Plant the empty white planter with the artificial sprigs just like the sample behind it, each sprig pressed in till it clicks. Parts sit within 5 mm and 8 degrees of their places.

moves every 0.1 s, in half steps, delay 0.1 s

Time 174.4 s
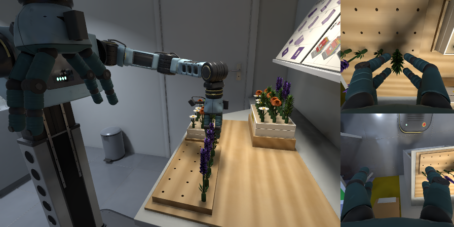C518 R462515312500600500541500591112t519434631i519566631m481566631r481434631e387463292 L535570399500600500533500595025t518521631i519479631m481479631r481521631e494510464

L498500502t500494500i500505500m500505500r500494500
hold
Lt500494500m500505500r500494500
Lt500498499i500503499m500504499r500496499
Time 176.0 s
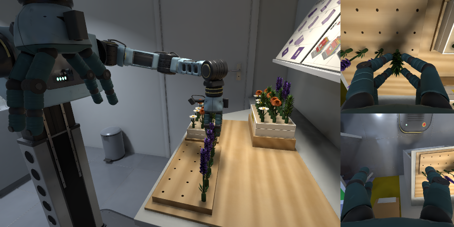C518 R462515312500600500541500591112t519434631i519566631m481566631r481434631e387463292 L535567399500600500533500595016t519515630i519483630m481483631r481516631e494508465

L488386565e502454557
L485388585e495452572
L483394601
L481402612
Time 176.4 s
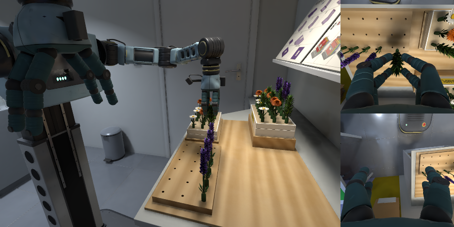C518 R461515312500600500541500591112t519434631i519566631m481566631r481434631e387463292 L533549408501600500533500595016t519515630i519483630m481483631r481516631e494501474

L480414622
L479426628
L478442632
L478460632
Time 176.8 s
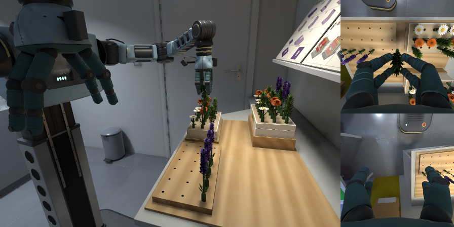C518 R461515312500600500541500591112t519434631i519566631m481566631r481434631e387463292 L531534427501600499533500595016t519515630i519483630m481483631r481516631e490496490

L479486626
L480510618
L482538605
L485560587
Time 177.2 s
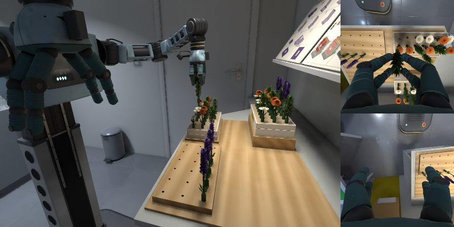C518 R461515313500600500541500591112t519434631i519566631m481566631r481434631e387463292 L527530448501600499533500595016t519515630i519483630m481483631r481516631e480495505

L488574563
L492582541
L495578521
L497568508
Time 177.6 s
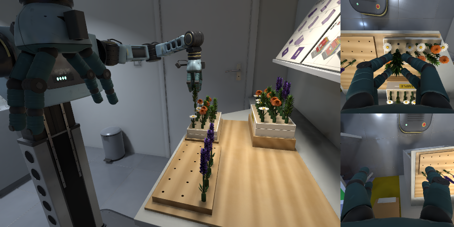C518 R461515313500600500541500591112t519434631i519566631m481566631r481434631e387463292 L526541460500600500533500595016t519515630i519483630m481483631r481516631e472495514

L496546501
hold
hold
hold
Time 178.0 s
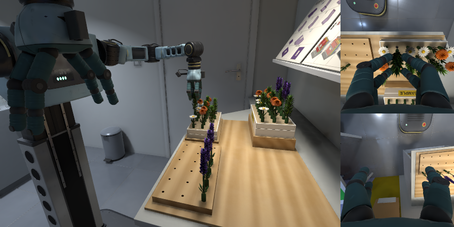C518 R462515313500600500541500591112t519434631i519566631m481566631r481434631e387463292 L525550461500600500533500595016t519516631i519483630m481483631r481516631e471496514

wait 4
L498498498
hold
hold
hold
L498518500
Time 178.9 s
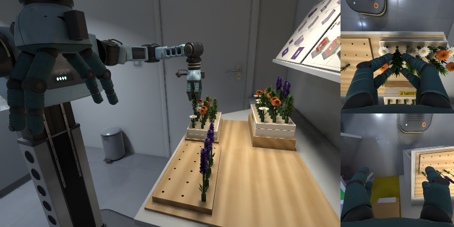C518 R462515313500600500541500591112t519434631i519566631m481566631r481434631e387463292 L525550460500600500533500595016t519516631i519483630m481483631r481516631e471497514

L496536499
L496540499
L498532500
L498524502
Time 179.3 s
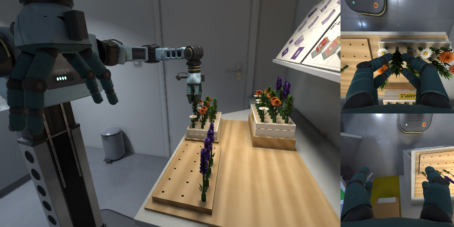C518 R462515313500600500541500591112t519434631i519566631m481566631r481434631e387463292 L525555460500600500533500595016t519516631i519483630m481483631r481516631e471497514

L498518500
L498512500
hold
hold
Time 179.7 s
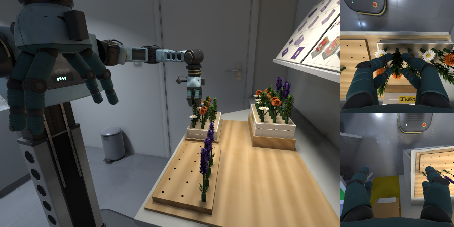C518 R462515313500600500541500591112t519434631i519566631m481566631r481434631e387463292 L525558460500600500533500595016t519516631i519483630m481483631r481516631e471498514

hold
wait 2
L496512501
L496524501
L498528500
